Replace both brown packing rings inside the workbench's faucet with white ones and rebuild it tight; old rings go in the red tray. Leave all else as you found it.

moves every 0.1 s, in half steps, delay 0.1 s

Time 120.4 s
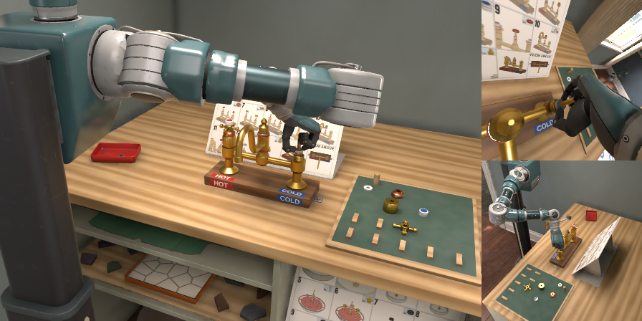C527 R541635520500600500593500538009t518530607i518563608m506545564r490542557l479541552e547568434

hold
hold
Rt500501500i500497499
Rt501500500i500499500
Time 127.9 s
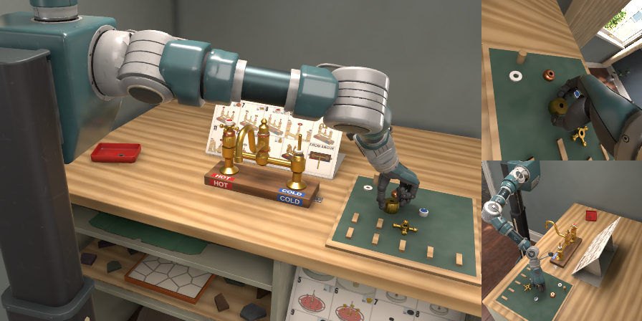C527 R601659499500600500593500538039t515520625i523574625m506573625r490540566l479539560e546567425

Rt500505500i500495500m500495500
Rt500501500i500499500m500499500
Rt500507498i500497499m500497498r500500499l500501499
Rt501514496i500494498m500494497r500500497l500500498
Rt501519495i499492498m500492497l501500497
R496494498t501517496i499492498r500500497l501500497
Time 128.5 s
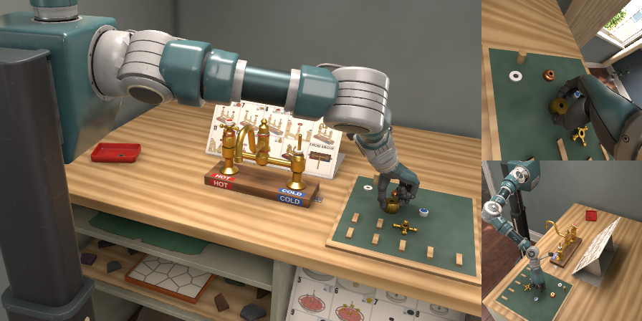C527 R601659498500600500593500538031t516523624i524570625m506569625r490540565l479539558e546567425

R496486498i499491498m500492498r500500497
R496474500r500500497l500500497
R498466500r500500497
R498458498
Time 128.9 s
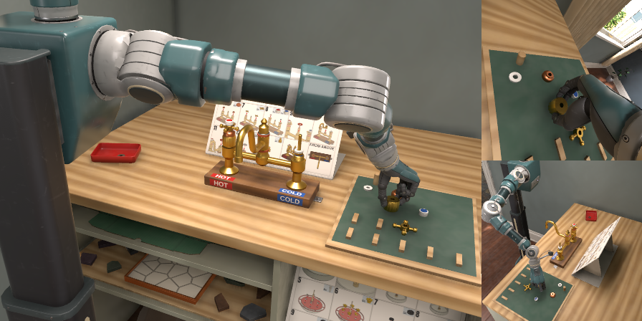C527 R601657498500600500593500538031t515524624i524569625m506569625r491540561l479539555e546565424

R496454498r500501497l500501498
R486444503
R465430512
R444422520r499501498l500501499
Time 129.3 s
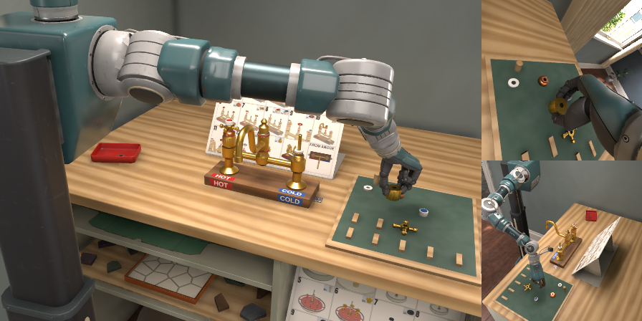C527 R599645499500600500593500538031t515524624i524569625m506569625r491541558l479540553e546560419

R427424527
R416430529
R412434531r500502499l500501499
R408438533
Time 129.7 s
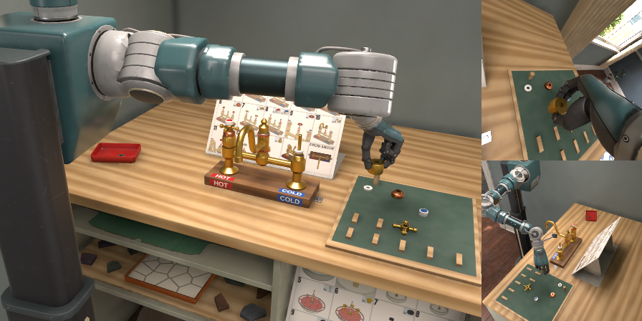C527 R583630505500600500593500538031t515524624i524569625m506569625r490541556l478541552e545556417

R408440535
R406444534
R404448534
R402452536
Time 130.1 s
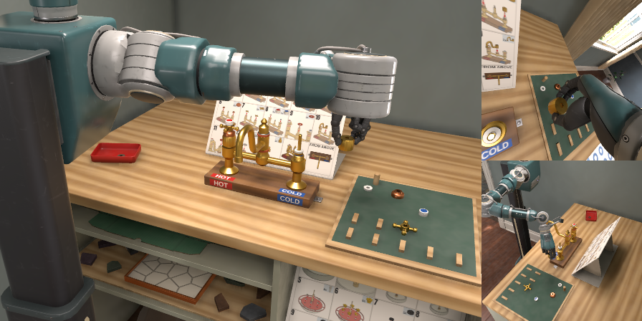C527 R564618512500600500593500537031t515524624i524569625m506569625r490543556l478542551e546559420

R400458538e509520553
R408474533e506516555
R429496525e503514547
R454512515
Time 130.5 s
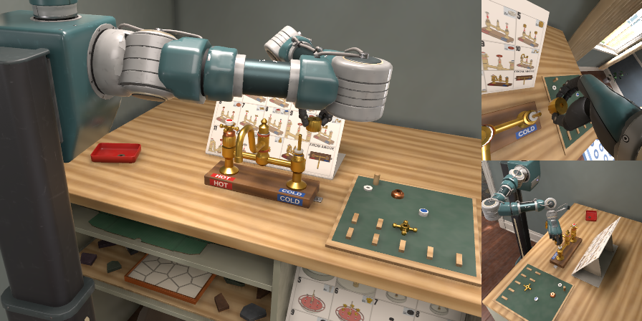C527 R545611519500600500593500537031t515524624i524569625m506569625r490543556l478542551e547563431

R479518506
R492514499t502517496m500492497
hold
hold
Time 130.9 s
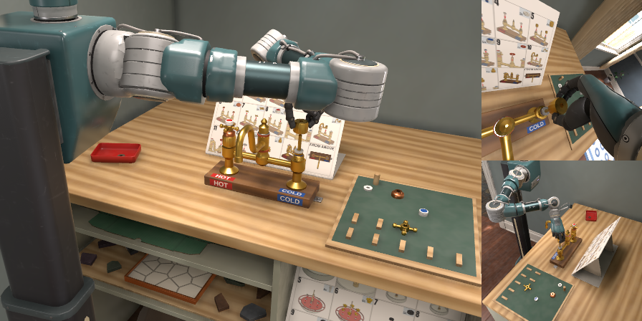C527 R541614521500600500593500538031t516524624i524569625m506569625r490543556l478542551e547564433

hold
R498500498
R498502498
R498506498
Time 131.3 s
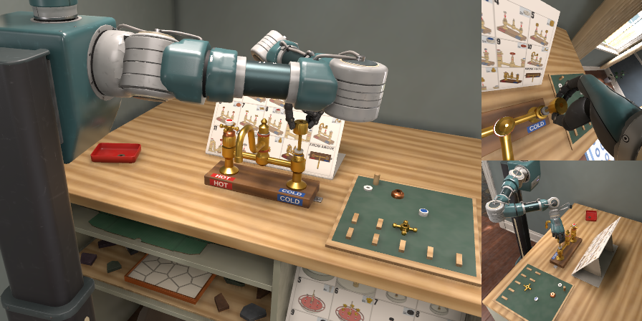C527 R541615520500600500593500538031t516523624i524569625m506569625r490543556l478542551e547564433

R498508498
R498508500
R498508500
R496508498
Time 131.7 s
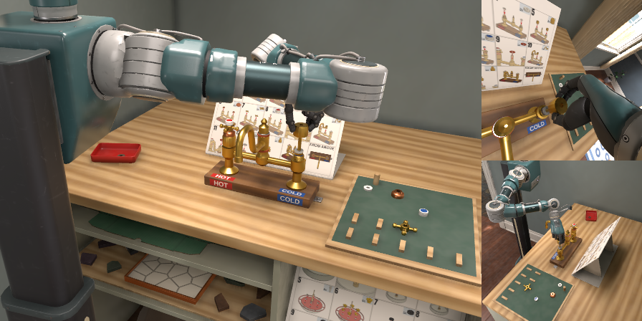C527 R541617521500600500593500537031t516523624i524569625m506569625r490543556l478542551e547564433

R496508498
R496508498
R496510500
R498510500
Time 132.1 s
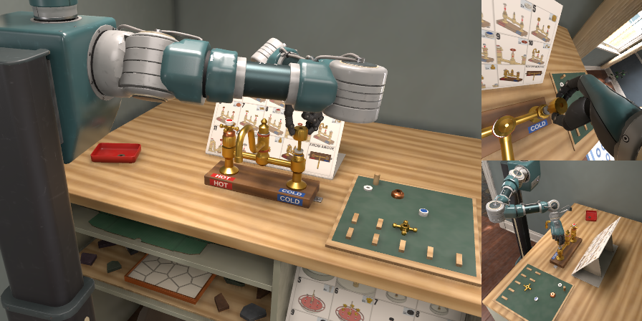C527 R541619520500600500593500538031t516523624i524569625m506569625r490543556l478542551e547565433

R498508498
R496508498
R496508498
R496508500
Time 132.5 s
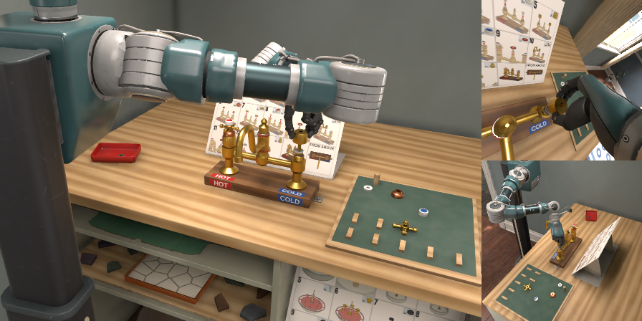C527 R541622520500600500593500538031t516523624i524569625m506569625r490543556l478542551e547565433

R496508500
R498510498
R498510498
R498508498
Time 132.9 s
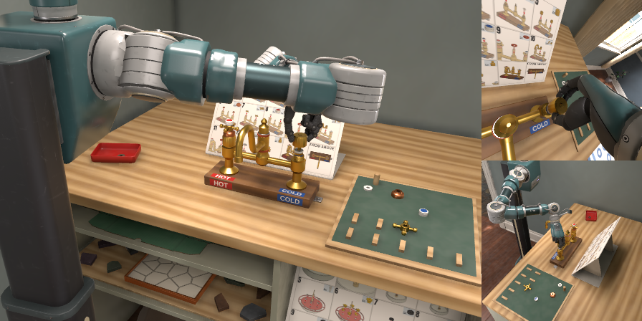C527 R541624520500600500593500538031t516524624i524569625m506569625r490543556l478542551e547566433

R496508500
R496508500
R496508498
R498508498
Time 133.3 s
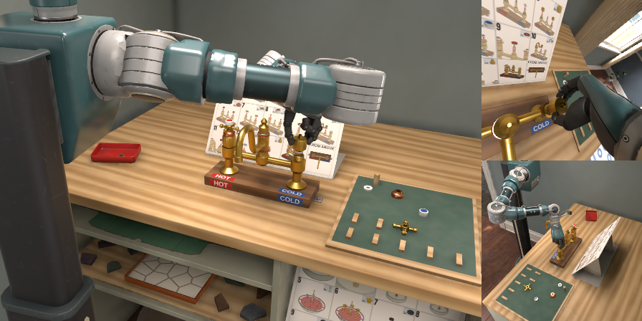C527 R541626521500600500593500538031t516524624i524569625m506569625r490543556l478542551e547566434

R498508498
R496508500
R496510500
R496510498
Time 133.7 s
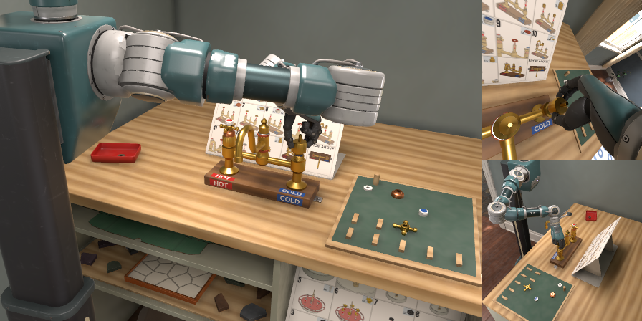C527 R541629521500600500593500538031t516523624i524569625m506569625r490543556l478542551e547567434

R498508498
R498506498
R496506498
R496506498
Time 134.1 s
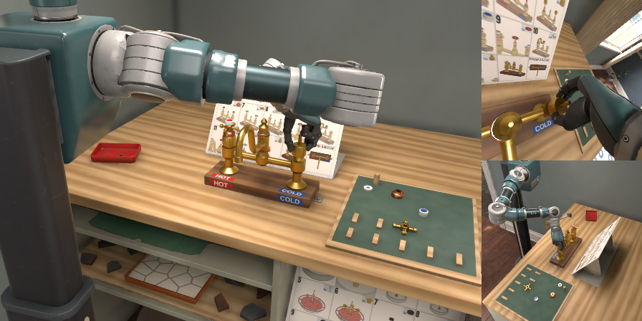C527 R541630520500600500593500538031t516523624i524569625m506569625r490543556l478542551e547568434

R498504500
R498502500
hold
hold
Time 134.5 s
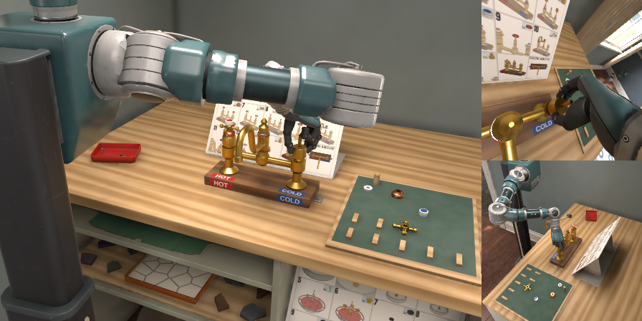C527 R541632520500600500593500538033t516522624i524570625m506569625r490543556l478542551e547568434

Rt501508498i499495499m500496499
Rt500499500i500499500m500499500
Ri500501500m500501500
Rt500499500i500502500m500502500
Rt500499500i500502500m500502500
Rt500498500i500503500m500503500
R496500498t500497500i500503500m500503500
Rm500503500r500500501l500500501
Rr500498504l500498504
Rt499499500i499501500r500499503l500499503
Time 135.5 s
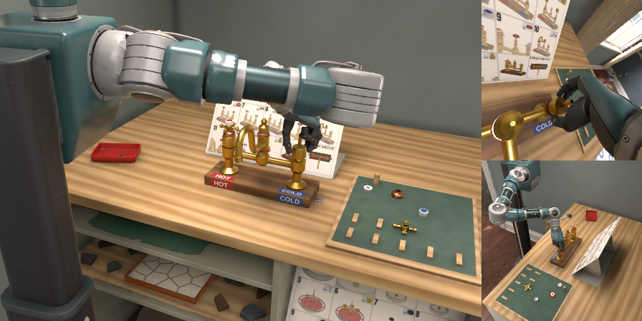C527 R541632520500600500593500538040t516519624i524574625m506574625r490543556l478542551e547568434

R498498498500476500500r500498506l501498505
R498498500500434500500l500500503
R498498498500406500500r500500504l500500503
R496498496502402500500r500500502l500500502
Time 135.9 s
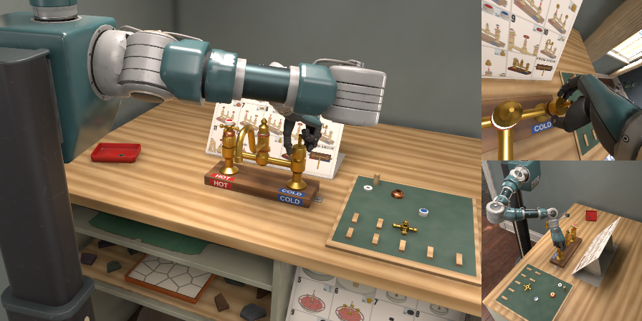C527 R541632521500600499582501557042t515518624i523575625m506575625r490540562l478540556e547565429

R496500498502408502500r500500502
R496498500502420502500r500500502
R498498500502430500500r500500502l501500501
R498498500502436500500
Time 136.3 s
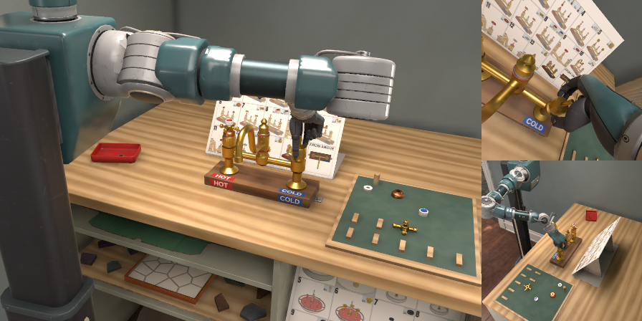C527 R541632520500600499530501595042t515518624i523575625m506575625r490540565l478540558e546559419

R498498498502436502500
R498498498502436502500l500499501
R498498500502436500500
R496498502502430500500
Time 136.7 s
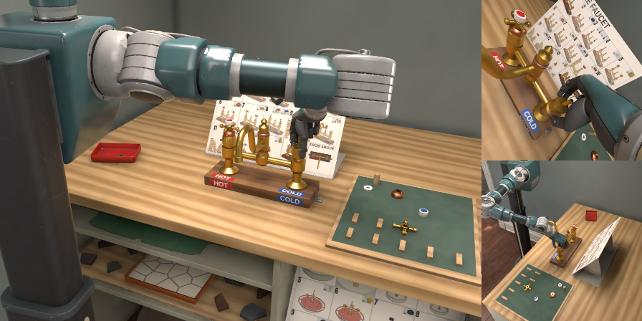C527 R542632520500600499478501597042t515518624i523575625m506575625r490540566l479539560e546559420

R496496502502420500500
R494496499502412502500
R496498500500402502500e504534575
R496500498500394500500
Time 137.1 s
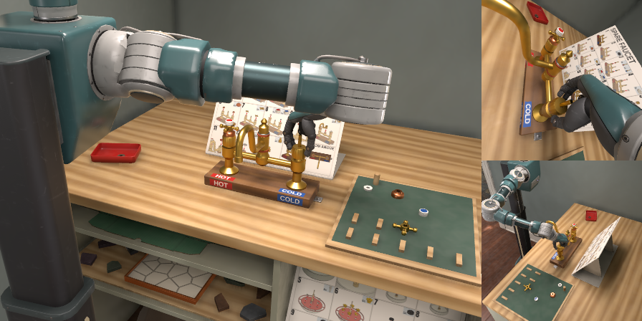C527 R541632520500600500433500574042t515518624i523575625m506575625r490540566l479539560e547564427

R498496500500390500500
R496498498500390500500
R498498498500390498500e485520603
R498498498498390498500
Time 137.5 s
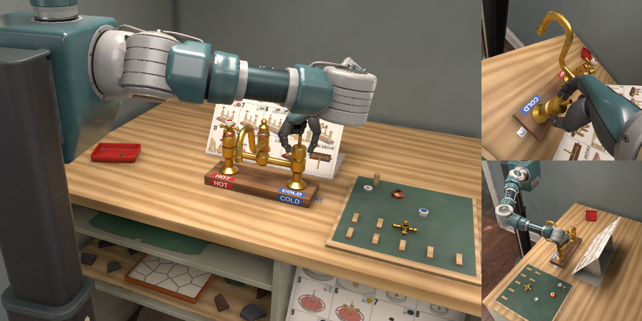C527 R541632521499600501400499495042t515518624i523575625m506575625r490540566l479539560e545572451

R498498498498390498500
R498500498498390498500e479502568
R498498498498392498500e484476555
R498498498498396498500e491452547
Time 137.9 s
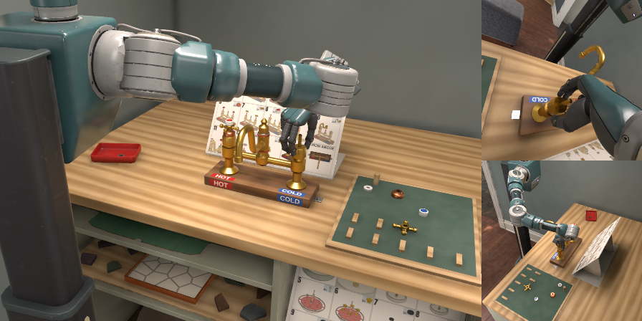C527 R541632521499600501435500424042t515518624i523575625m506575625r490540566l479539560e541571465

R500498496498430498500
hold
R500498496500496498500
R498500498
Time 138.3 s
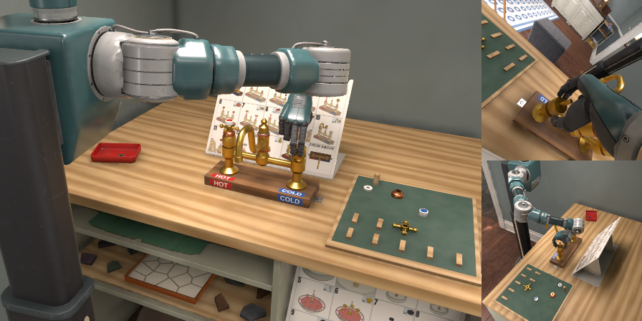C527 R541632520499600500470500405042t515518624i523575625m506575625r490540566l479539560e541566468

hold
hold
R496498500
Rt500505500i500495500m500495500
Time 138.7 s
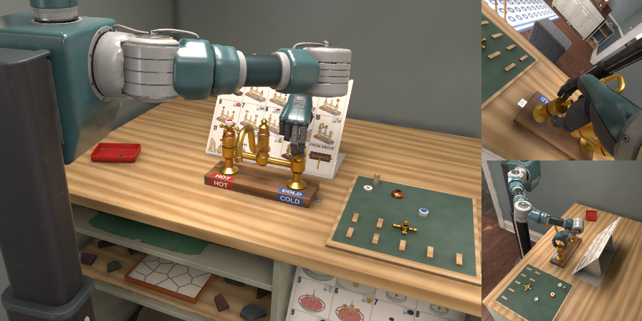C527 R541632520500600500470500405042t515518624i523575625m506575625r490540566l479539560e541566468

hold
Rt500505500i500495500m500495500
Rt500504500i500495500
Ri500498499m500498499
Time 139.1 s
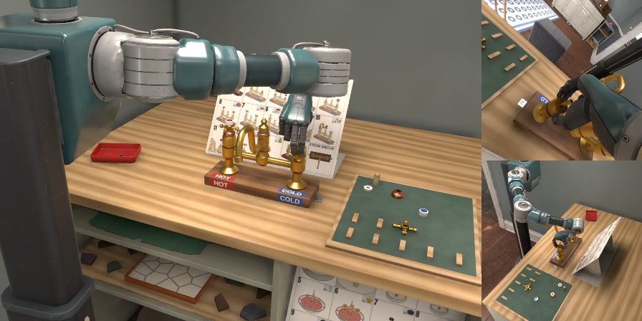C527 R541632520500600500470500405033t515522625i524570626m506571626r490540566l479539560e541566468

Rt500509498i500496499m500495498r500500498l500501498
Rt501516496i499493498m500492497r500500497l501500497
Rt501517495i499492498l501500497
R496498498500520500500t501517496i499491498m499490497r500500497l501501497
R496498498500562500500t501516496r500500497l501500497
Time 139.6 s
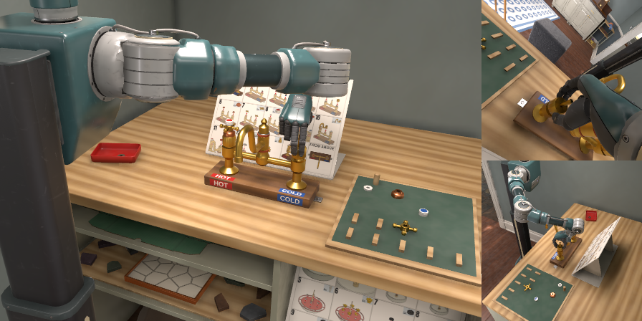C527 R541632521500600500465500406031t515524624i524570625m507570625r490540563l479539556e541567468

R496498498500594500500r500500497l500500498e508502477
R496498498500606498500r500500497l500500498
R496498498500608498500t501514497i499493499m500492498r500500497l500500498
R496500498502608500500t501511498i499494499m500494498l500501498
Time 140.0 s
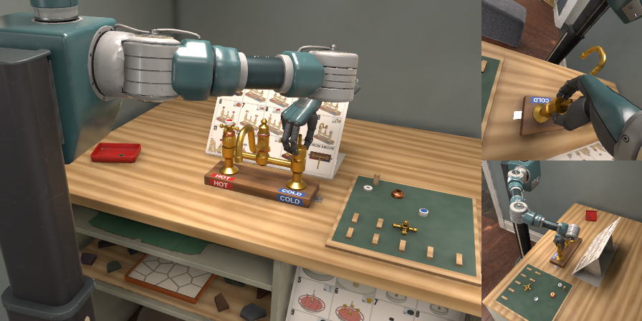C527 R541632520500600500411500454031t515524624i524569625m506570625r491540559l479540553e544567459

R496500500502608500500r500501498l500501498
R496500500500608500500t501514497m500493498e514484409
R496500500500608500500t501516496i499493498m500492498r499501498l500501499
R496500500500608498500t501514497i499494499m500493499r499501499
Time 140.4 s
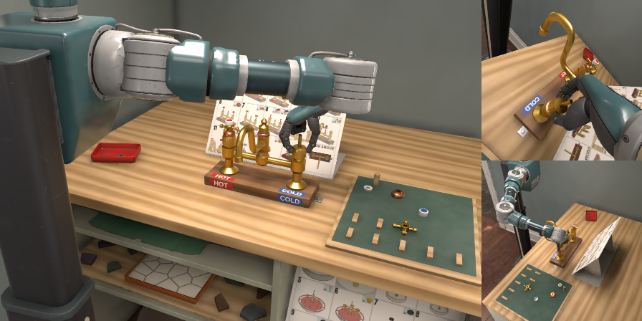C527 R541632520500600499405500532031t515523624i524569625m506569625r490541557l479541552e547564440

R496500500500604498500t501516496i499493498m500493498l500501499
R498500498502596500500t502518495m500492497r500502499
R498502498502590500500
R498500500500580498500t502518496
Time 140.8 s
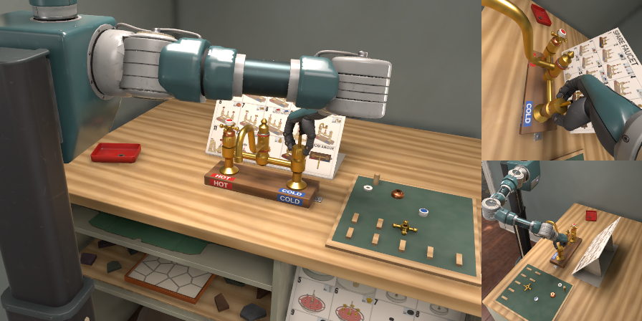C527 R541632520500600500450500587031t515524624i524569625m507569625r490543556l478542551e546560424

R496500500500570498500t502517496i499492499
R496500500500566500500t502514497i499494499m499493498
R496500498500564500500t502513497i499495499
R498500498500564500500t503515497i499494499
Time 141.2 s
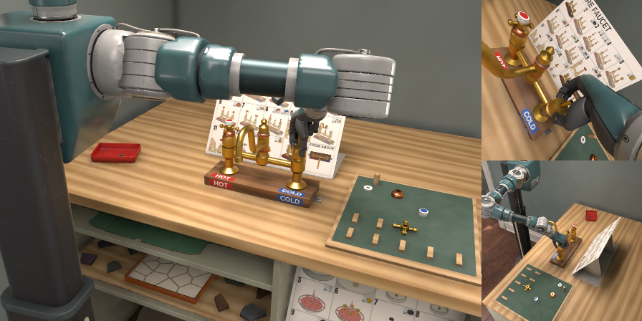C527 R541632520500600500497500600031t514523624i524569625m506570625r490543556l478542551e545558419

R498500498500564500500t503517496i499493498m500492498
R498500498498568498500i499492498
R496502500498576498500
R498500500500586498500m499491497
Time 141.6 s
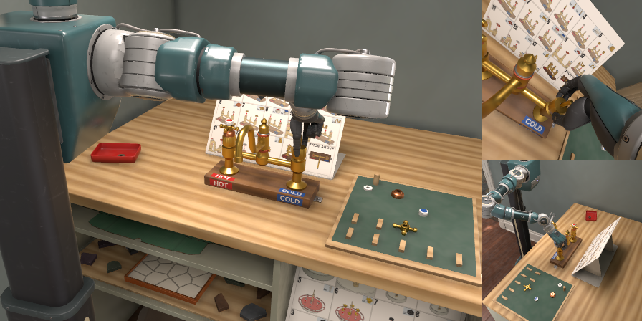C527 R541632520500600500546500589031t515524624i524569625m507570625r490543556l478542551e546559421

R498500498500596498500
R498500500498604500500e508526579
R498500500498610500500
R498500498498610498500
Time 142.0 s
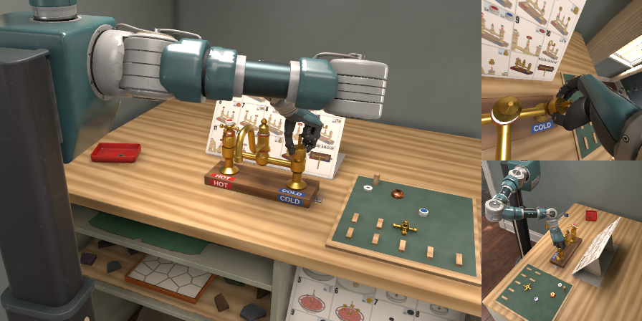C527 R541632521499600500590500544031t515524624i524569625m506569625r490543556l478542551e547563431

R498500498498610498500e492524596
R498498498498610500500
R498498498498610500500
R498498498498608500500e480520574
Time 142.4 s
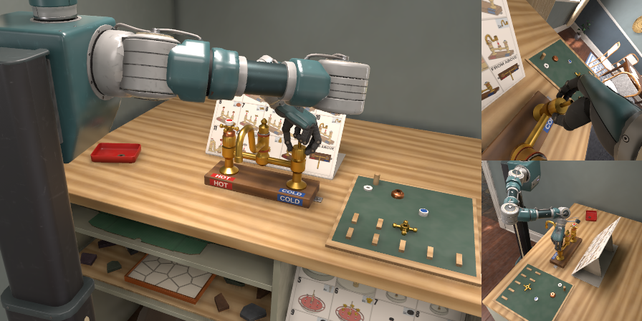C527 R541632521500600501590500457030t515524624i524569625m506569625r490543556l478542551e544570454

R498498498498578500500
R496498498498534500500
hold
Rt502514497i499494499m500493498
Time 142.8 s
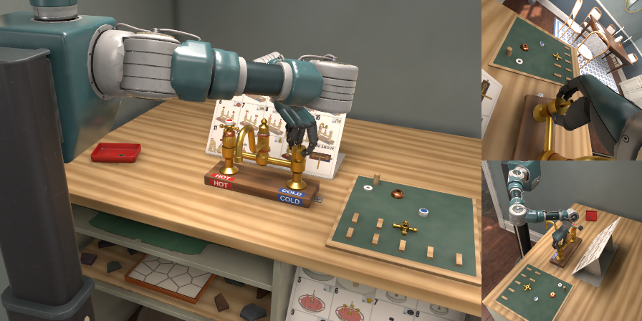C527 R541632521501600500570500429030t515524624i524569625m506569625r490543556l478542551e542571460

Rt501511498i499495499m500495499
Rt500505499i499498499m500498499
Rt499500500i500499500m500500499
Rt500499500i500501500m500501500
Rt500499500i500502500m500501500
Rt500498500i500502500m500502500
Rt500497500i500504500m500504500
Rt500497500i500503500
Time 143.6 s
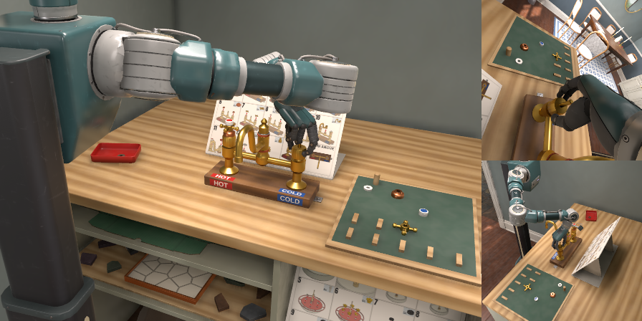C527 R541632520500600500570500429038t516520624i524572625m506573625r490543556l478542551e542571461

Rr500499502l500499501
Ri500501500r500498506l500498505
Ri500501500r500499504l500498504
R498498500500468500500r500497504l500500504e505488488
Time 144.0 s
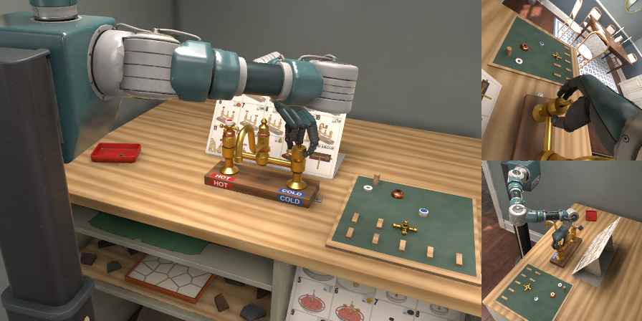C527 R541632520500600500570500429042t516518624i524575625m506575625r490541560l478540554e542571461

R498500498500424502500r500498504l501499504
R496498496500398502500l501499504
R496498496500392500500
R496498498502390500500t499500500r500501502
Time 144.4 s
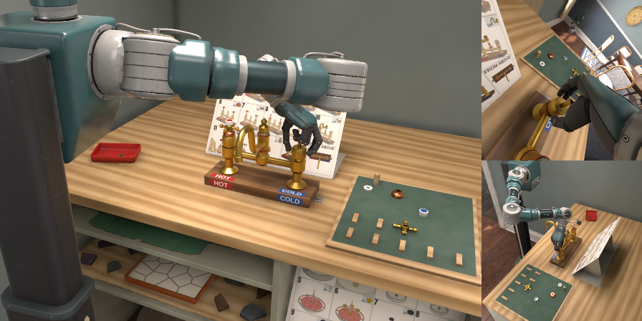C527 R541632520500600499599500486042t516518624i524575625m506575625r490539564l479539559e546567449

R496500500502390502500l500500501
R496500500502390502500
R496500498502390500500
R496498498502398500500
